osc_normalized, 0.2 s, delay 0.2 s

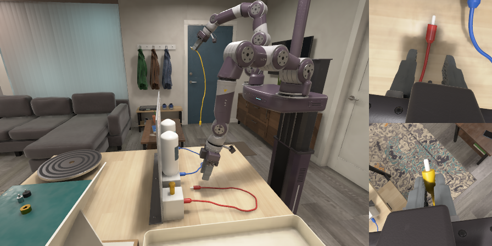R 398 -464 632, 56 -35 -75, -53 -85 0, 15. L 474 290 78, 24 -3 -97, -7 -100 1, 38. Base. Camera 632 938 540, -10 -94 -33, -99 11 -1

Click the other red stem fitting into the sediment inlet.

[0.000, 0.000, 0.000, 0.000, 0.000, 0.000, 1.00, 0.056, 0.000, -0.126, 0.000, 0.000, 0.000, 0.19, 0.000, 0.000, 0.000]
